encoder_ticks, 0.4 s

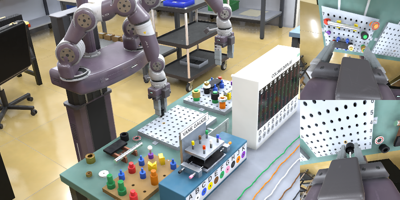R joints -40 35 28 103 -3 14 43, 329 32 95, 0 -1 -100, 0 -100 1, 27. L joints 34 35 4 103 0 38 -34, 403 424 215, 0 0 -100, 0 -100 0, 94. Torso joints 827. Base. Camera 1320 -1019 892, -63 63 -46, 74 67 -10
1596,2442,2366,3223,2017,2212,2532,27,2438,2451,2090,3215,2048,2484,1658,94,827,0,0,2048

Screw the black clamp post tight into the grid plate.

1559,2516,2382,3169,2034,2174,2552,1,2438,2451,2090,3216,2048,2483,1658,94,827,0,0,2048
